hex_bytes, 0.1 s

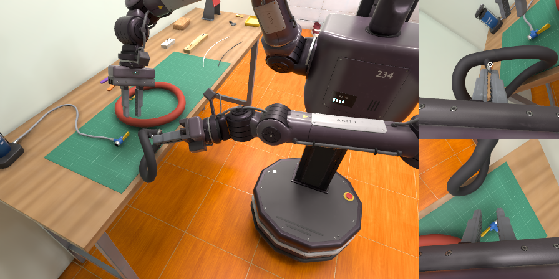R -225 433 542, -11 87 -48, -77 -38 -51, 22. L -137 439 439, -97 22 0, 19 82 55, 5. Camera 564, -2 71 71, 100 3 0

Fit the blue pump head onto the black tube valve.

77585681F8DC7A2718CC37D97D68158677CE8F0FFC
